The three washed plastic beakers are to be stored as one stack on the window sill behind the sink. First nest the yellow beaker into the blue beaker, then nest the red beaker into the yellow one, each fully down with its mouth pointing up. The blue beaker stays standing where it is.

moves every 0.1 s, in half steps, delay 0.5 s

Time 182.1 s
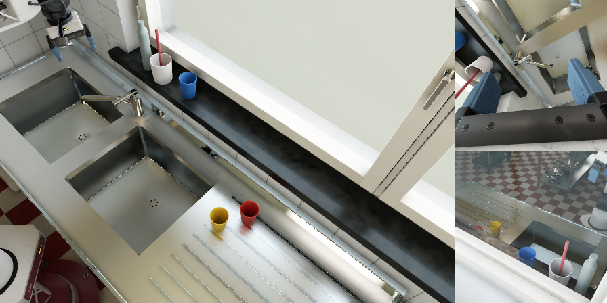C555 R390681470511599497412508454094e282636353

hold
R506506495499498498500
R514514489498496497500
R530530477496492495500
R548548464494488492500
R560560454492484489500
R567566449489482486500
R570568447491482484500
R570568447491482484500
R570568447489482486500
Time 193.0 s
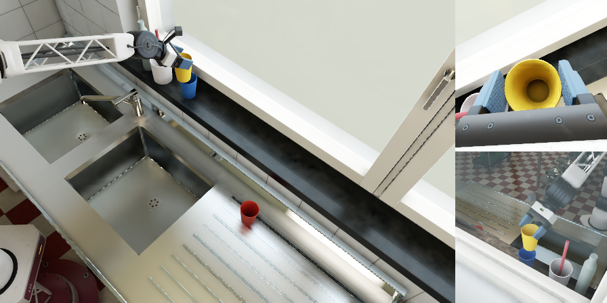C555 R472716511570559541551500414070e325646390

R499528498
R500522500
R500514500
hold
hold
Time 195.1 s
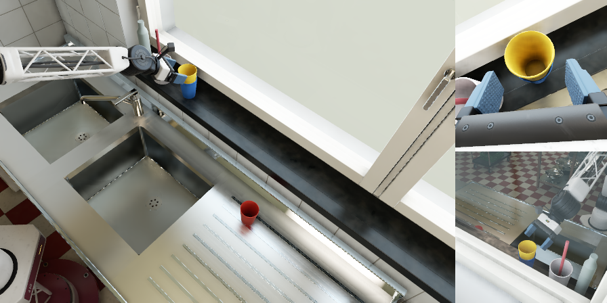C555 R461730505570558541551500414087e321644388

R536544409500510500500
R554550416500512500500
R566552422500512500500
R570554427500512500500
R571554428500512500500
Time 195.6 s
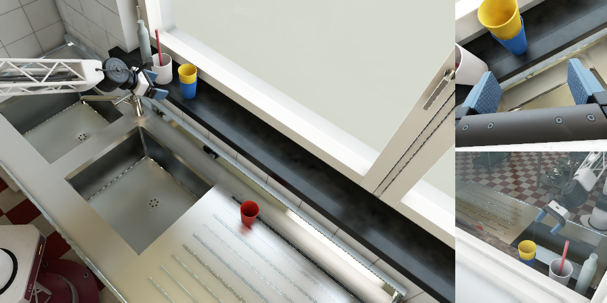C555 R449732481573558537545500411093e304638370

R573552427499512498500
R573552427499512498500e548522506
R571552428500512500500e549526505
R571554428500512500500e548534504
R570552427499514498500
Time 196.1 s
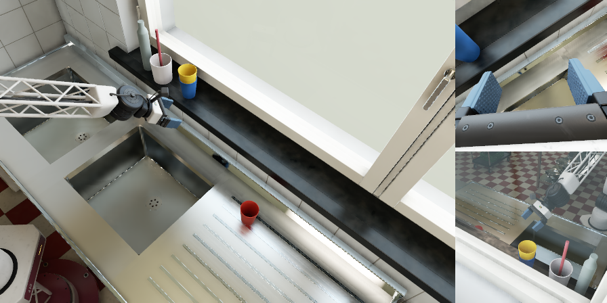C555 R466746460576558529536500407093e312642371

R571554428499514498500
R571554428502512499500
R573552427502512499500
R573552427499512498500
R571552428499512498500
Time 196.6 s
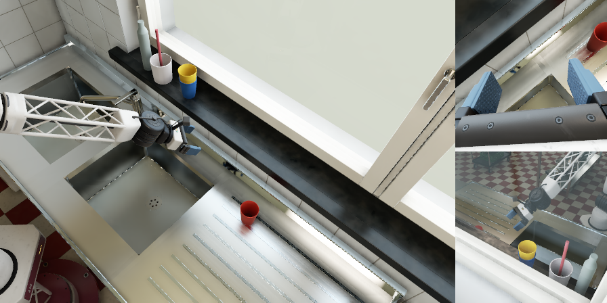C555 R485760440579558520525500403093e325650372

R570552427500512500500
R570552427500512500500
R569554429502512499500
R567550433500512497500
R563544437499510498500
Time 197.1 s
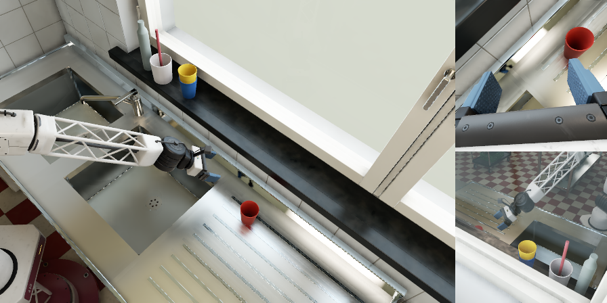C555 R505774421581557512514500401093e339663371

R545534453499508498500
R529524468
R513508487500502500500
R505502496
hold
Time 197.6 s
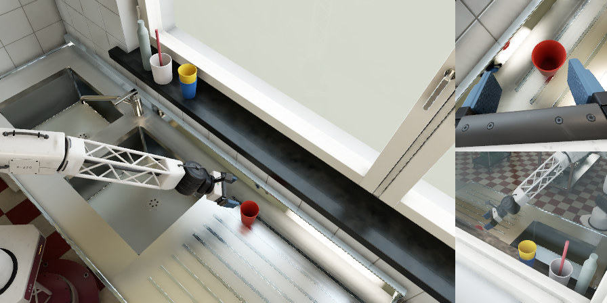C555 R523788403582557503504500400093e354675369

hold
hold
hold
R508506501
R517516499
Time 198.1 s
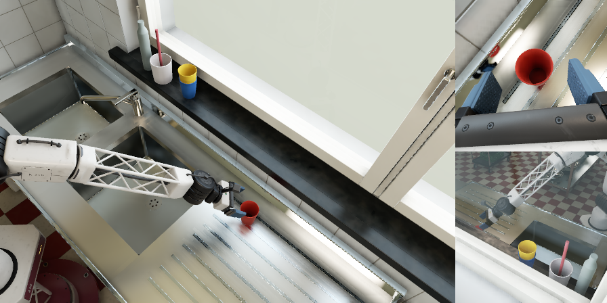C555 R527791398582557501502500400093e358678368

R530534500
R540544500
R539548498
R532544499
R523532500
R516522501
R508510501
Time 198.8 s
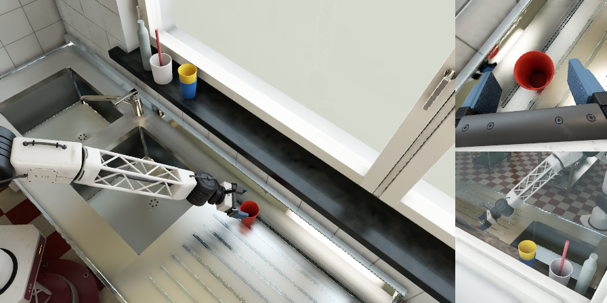C555 R532796399582557501502500400093e364684369

hold
hold
hold
R500500500500500500474
hold
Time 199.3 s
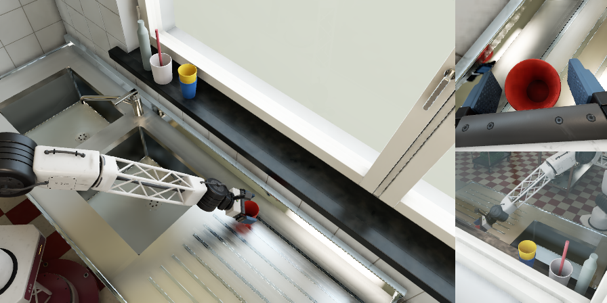C555 R539805398582557501502500400093e370691369

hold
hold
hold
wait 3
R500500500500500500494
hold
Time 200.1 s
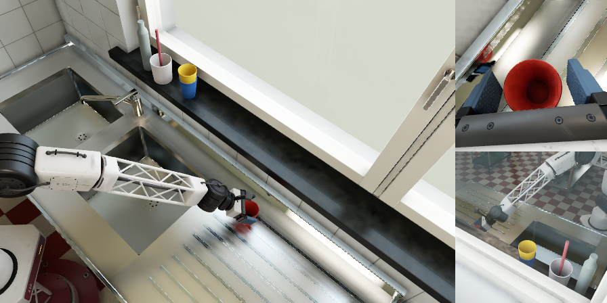C555 R539805398582557501502500400077e370691370

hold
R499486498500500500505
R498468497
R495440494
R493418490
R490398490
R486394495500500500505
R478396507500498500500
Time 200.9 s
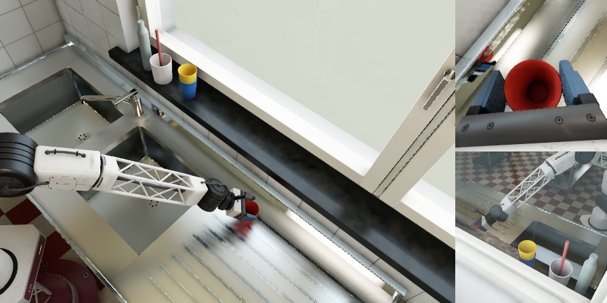C555 R539802398582557501502500400072e369689369

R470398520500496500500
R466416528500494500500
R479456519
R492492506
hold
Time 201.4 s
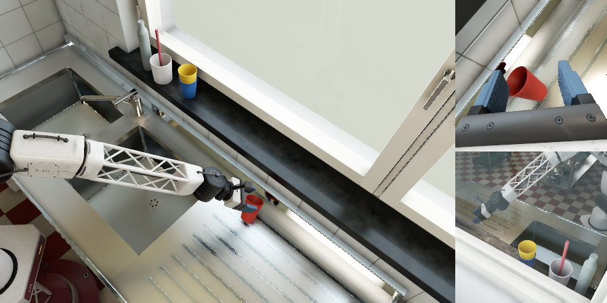C555 R536779397583556502502500400068e364673368

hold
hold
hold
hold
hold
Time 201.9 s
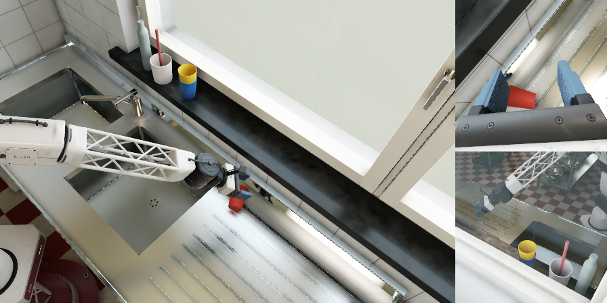C555 R530765401582556504505500400068e356660368

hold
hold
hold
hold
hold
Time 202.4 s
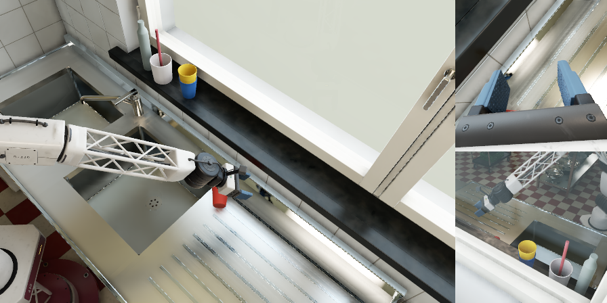C555 R530765401582556504505500400068e356660368

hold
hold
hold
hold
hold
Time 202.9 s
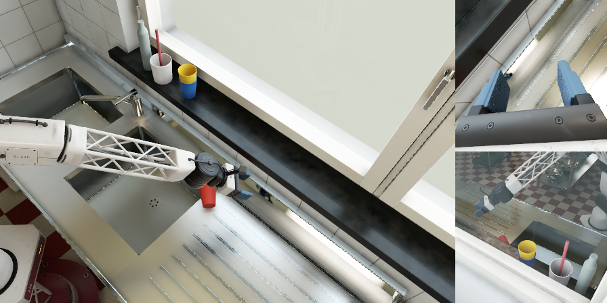C555 R530765401582556504505500400068e356660368

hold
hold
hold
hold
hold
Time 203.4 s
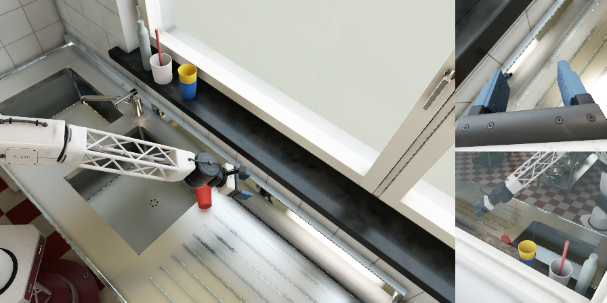C555 R530765401582556504505500400068e356660368

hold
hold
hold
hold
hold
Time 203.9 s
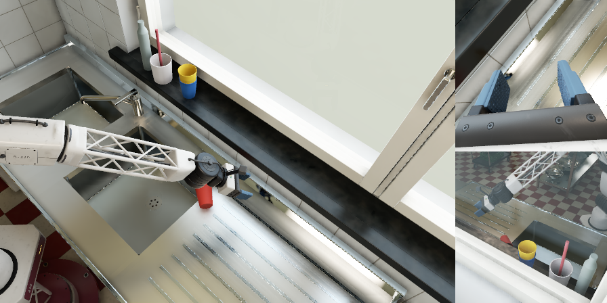C555 R530765401582556504505500400068e356660368

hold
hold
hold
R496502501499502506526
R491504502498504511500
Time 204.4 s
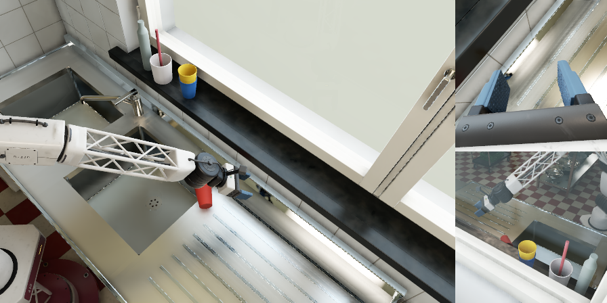C555 R530765401582556504505500400068e356660368

R491506502497504515500
R488508501499506518500
R487510503500508520500
R485508504500508520500
R484508505499508521500
R478510504502516529500
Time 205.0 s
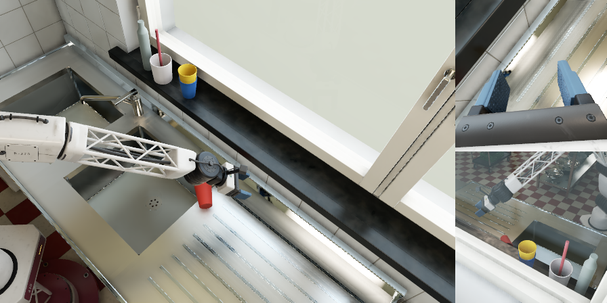C555 R529766401579562502503499400079e358656368

R469516506506528541500
R460518508512542546500
R459518509516554541500
R460516508517564532500
R463514508517574525500
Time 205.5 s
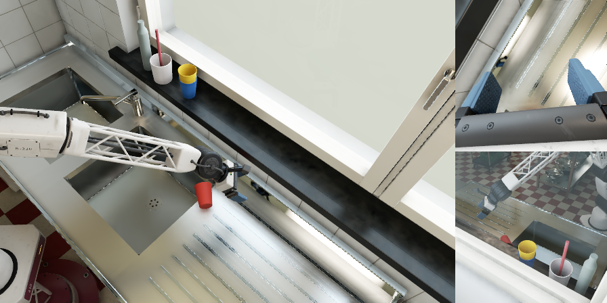C555 R525768402567575496496499400094e359655370

R463514508516580518500
R466514508516586511500
R466512508512588503500
R466514508510588500500
R466512508509590496500
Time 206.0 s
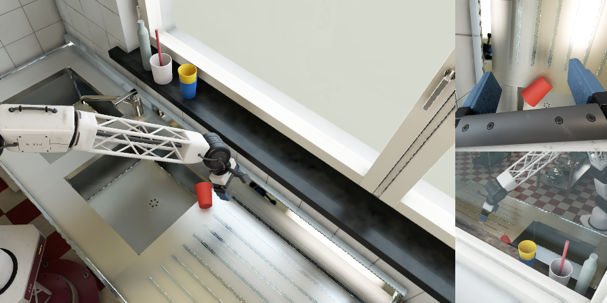C555 R514773404529594485445504417094e363658373

R467512510510590493500
R467512510507590490500
R468516511506590488500
R468516511506590488500
R470514510505590486500
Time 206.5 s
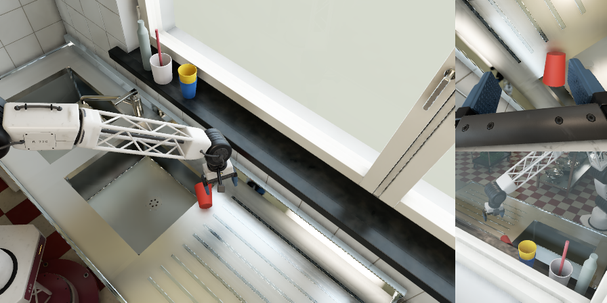C555 R505776406512597480402509484094e364659375

R471514512503592485500
R473516513503592485500
R474520515502590483500
R475522517502590483500
R478522517504590482500
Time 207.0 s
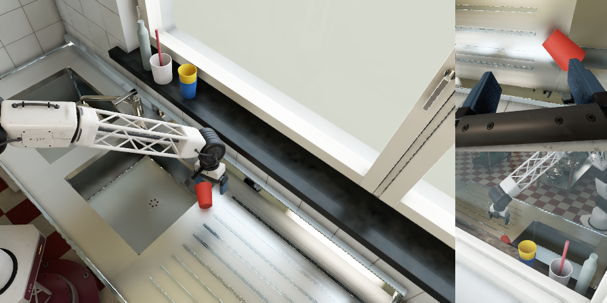C555 R496780409506598479424518562094e362658377

R479520516503590480500
R481522517503590480500
R483524518503590480500
R487526520503590480500
R490526523503590480500
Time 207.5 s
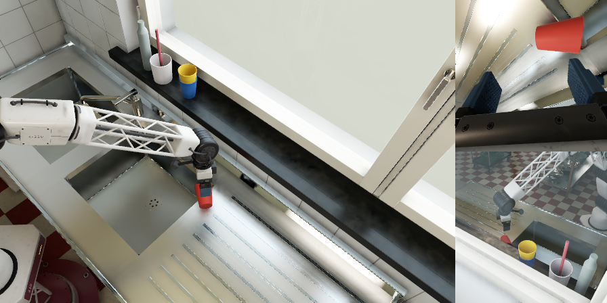C555 R489785413503598478499522598094e360658378

R494532525503590480500
R496536528503588480500
R505548536501574484500
R517560545502554489500
R522558541502532493500
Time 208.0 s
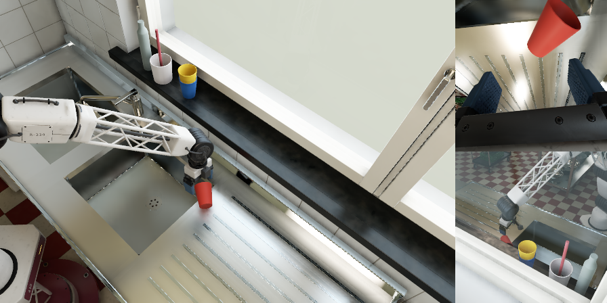C555 R485792418502598478575512565094e361659381

R517540529
R512520516
R505508506500500500500
hold
hold
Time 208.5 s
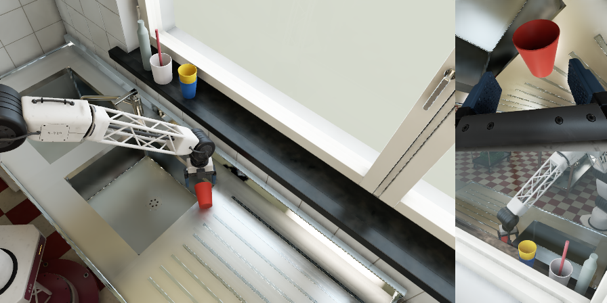C555 R487805428502598478599501512094e369666388

R500510500500496500500
R500522500500494500500e512500506
R498538501500490500500
R500550503500488500500
R500546503
R500538503
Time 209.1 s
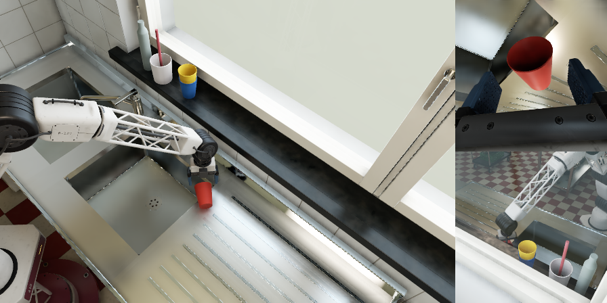C555 R489808430502598479599500511094e371669390

R500528503
R500522500
R500510500
hold
hold
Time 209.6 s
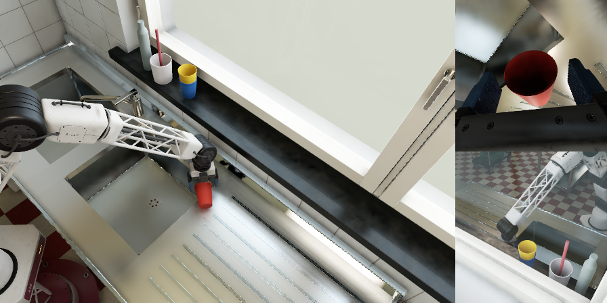C555 R489818431503598479598500518094e376672392

R500500500
R500500500500498500474
hold
R500500500
hold
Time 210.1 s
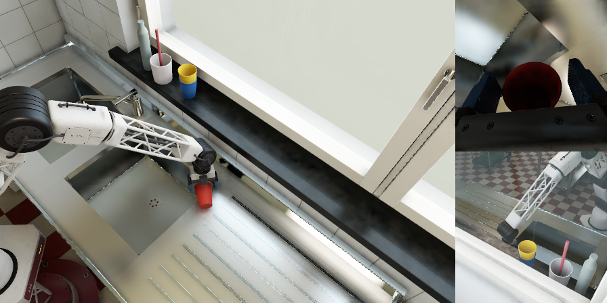C555 R489822431503598479598500518094e377673393

hold
hold
hold
R500500500500500500494
hold
hold
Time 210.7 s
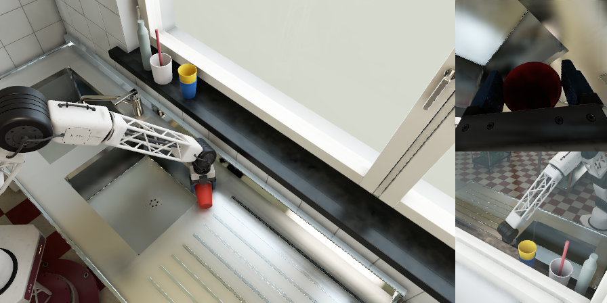C555 R489822431504598479598500519073e377673393

R498486497500500500505
R495468494
R493440490
R489420488502502499500
R486402488506504495500
R484394489511506492500
R484396499519510488500
R483402511526514485500
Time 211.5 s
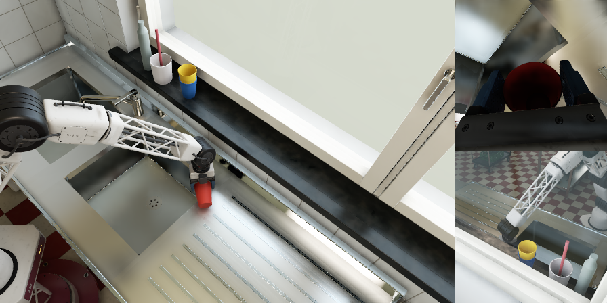C555 R488815430504598479598500519073e373669391

R482408519529516483500
R483414523531514484500
R485418529532514486500
R484420535532514486500
R482420539532514486500
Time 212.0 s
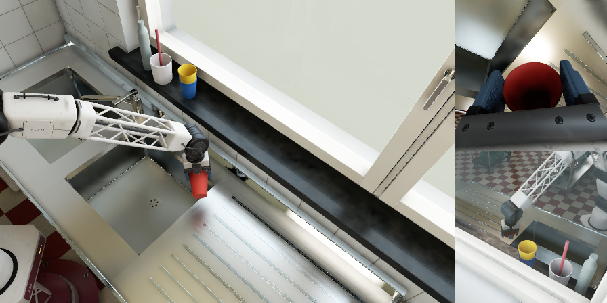C555 R484788429512599492599489510073e355656382

R480420540533514487500
R480422543534514489500
R481424545534514489500
R481424547536512490500
R479424549537512492500
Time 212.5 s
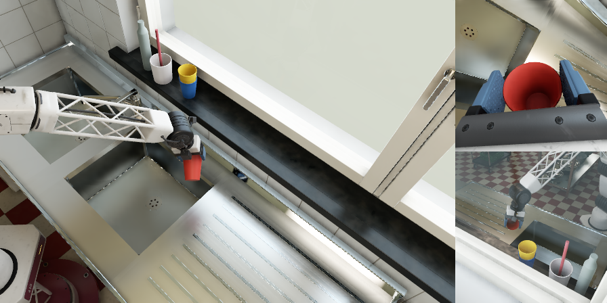C555 R479766437526595518596475492073e338647374

R480424550537512492500
R480428553535510493500
R478428554535510493500
R479428551536510495500
R479426551539508495500
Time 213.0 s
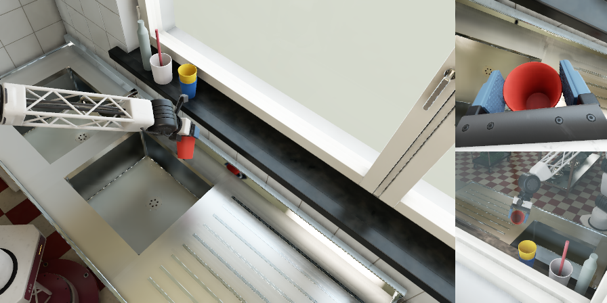C555 R474745449538582543592473471073e324642370

R478428554538506496500
R478426554538506496500
R479426551539506498500
R479430549537504499500
R481436545533502497500
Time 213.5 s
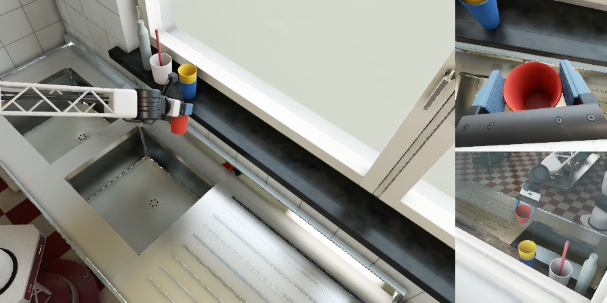C555 R469728462546564561587479455073e315639367

R485452534524502499500
R490466520517500499500
R494486509
R498496504
hold
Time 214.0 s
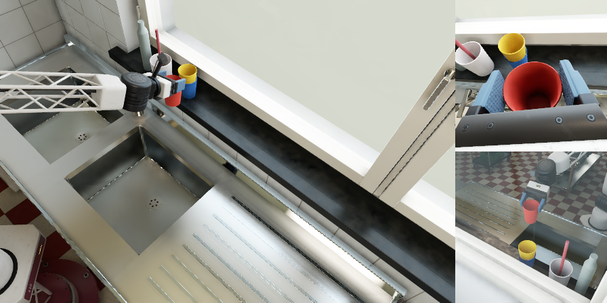C555 R462707477551537578584496446073e308638366

hold
R504502512
R512500529
R520500553
R526498573
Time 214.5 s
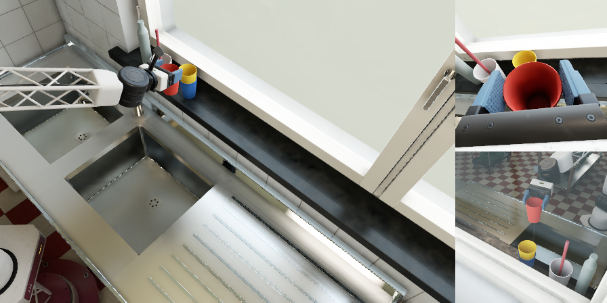C555 R461703480551531580584500446073e307638365

R531498590
R532500594
R532508591
R530518583
R521532560
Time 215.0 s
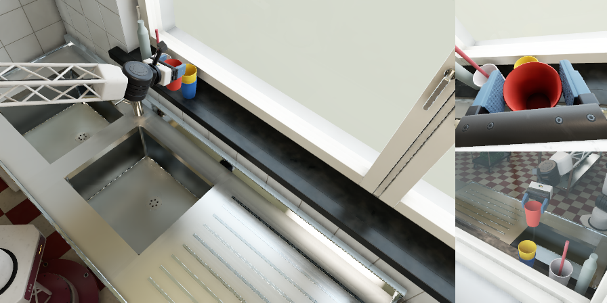C555 R465703490551531580584500446073e313640371

R512544536
R507554515e522506519
R501556504
R500548500
R500536500
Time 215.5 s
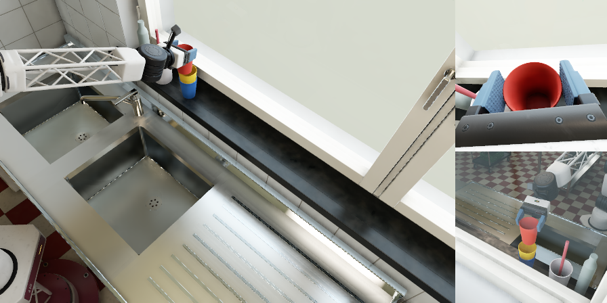C555 R472706513551532580584500446073e326645384

R499528498
R499524498
R500514500
hold
hold
